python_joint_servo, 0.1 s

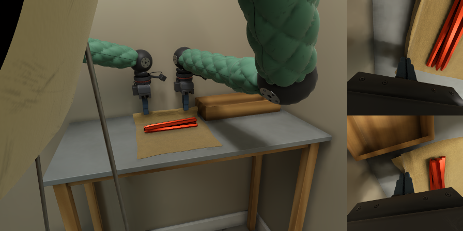R joints 31 29 -34 77 39 -91 -74, 836 -321 48, 1 0 -100, -99 -11 -1, 2. L joints 63 5 -94 63 66 -72 -21, 818 -152 49, 2 0 -100, -99 -11 -2, 2. Torso joints 945. Base. Camera -127 -214 400, 93 -5 -37, -7 -100 -5
right.servo_j([0.550, 0.501, -0.595, 1.348, 0.676, -1.580, -1.300])
right.gripper.move(0.002)
left.servo_j([1.100, 0.088, -1.639, 1.101, 1.160, -1.258, -0.367])
left.gripper.move(0.002)
torso.move(0.945)
base.move(0.000, 0.000, 0.000)

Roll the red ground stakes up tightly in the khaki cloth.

right.servo_j([0.511, 0.540, -0.575, 1.457, 0.681, -1.598, -1.265])
right.gripper.move(0.000)
left.servo_j([1.125, 0.122, -1.660, 1.218, 1.132, -1.274, -0.277])
left.gripper.move(0.000)
